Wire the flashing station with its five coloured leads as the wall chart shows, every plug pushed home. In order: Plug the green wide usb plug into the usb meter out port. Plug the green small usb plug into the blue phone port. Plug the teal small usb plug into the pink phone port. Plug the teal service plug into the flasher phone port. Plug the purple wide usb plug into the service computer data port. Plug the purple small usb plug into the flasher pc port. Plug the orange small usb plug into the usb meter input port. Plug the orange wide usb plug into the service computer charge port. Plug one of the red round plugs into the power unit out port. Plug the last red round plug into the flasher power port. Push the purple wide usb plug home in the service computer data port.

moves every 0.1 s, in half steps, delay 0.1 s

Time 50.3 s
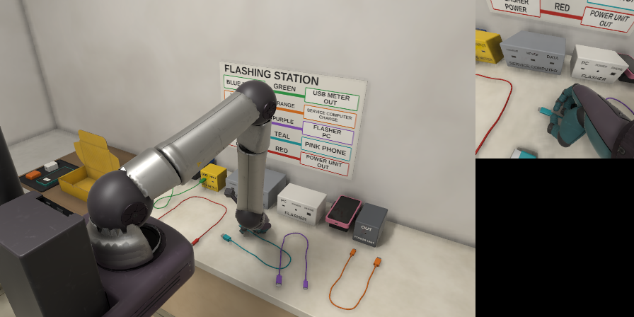C528 R504697490464588530567503574000t518536607i519558608m506544574r490540566l479539559e509564439

R498508501
R493504502500498500500
R493502504
R493504504t499504500i500495500
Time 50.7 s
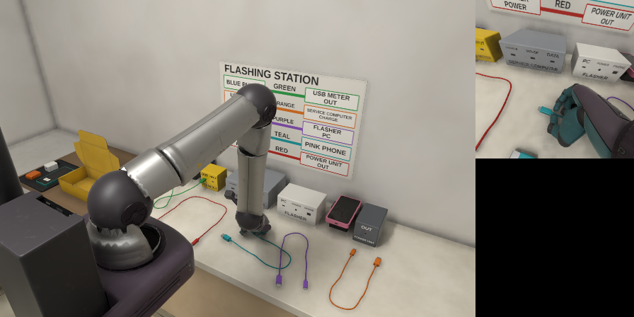C528 R504698491464588530567503574000t518536607i519558608m506544574r490540566l479539559e509566439

R493504502500500500500
Rt500504500
Rt500500499i500499499
Rt501502498i501497498m500500498r500500499l500500499
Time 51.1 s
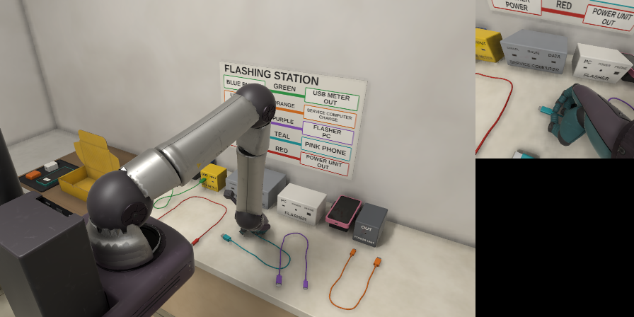C528 R504698491464588530567502574000t517539607i519555608m506543574r490540566l479539559e509566440

Rm500500497r500500498l500500498
Rt500503499m500500497r500500497
R497496497t500504499i500496499m500500497l501500497
R497492497t500505498m500500497r500500497
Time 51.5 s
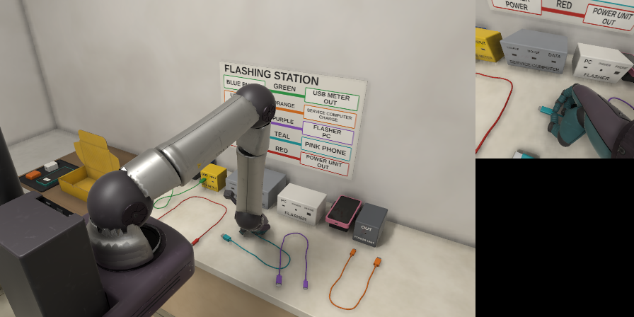C528 R504698491464588530567502574000t518539606i519555607m506544571r490540563l478539558e508567440

R497484497i501495498m500500497l501501498
R498476499t500506497i501494497m500500497r500500497l500501498
R501470498t501504498i501496498m500500497r500500497l500500498
R501468498t500504498m500500497r500501497l500500498
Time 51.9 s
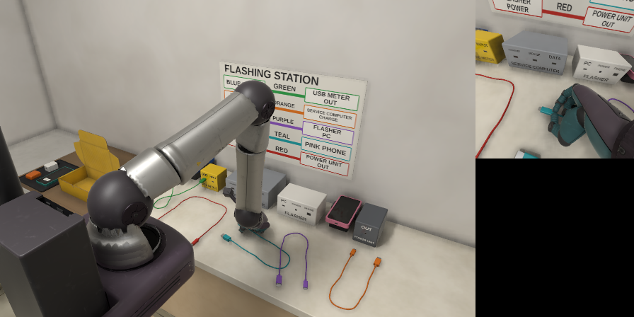C528 R503696491464589529567503574000t518539606i519555608m507544568r490540560l479540555e508565439

R501470498m500500497l500501498
R498476499m500501498
R498484499r499501499l500501499
hold
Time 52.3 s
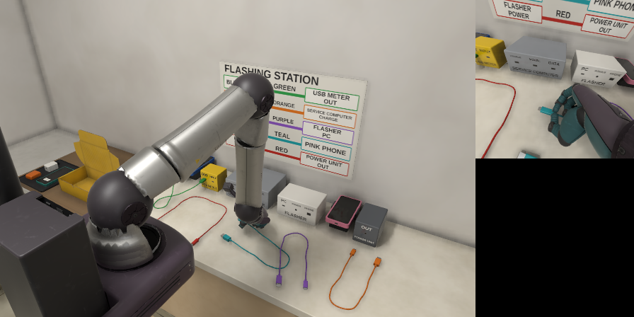C528 R503691491464589529567503574000t518539606i519555608m507544564r490541558l479541553e507560438

R501496498
Rr500501499
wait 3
R490498506502502501500
R480496513504506501500
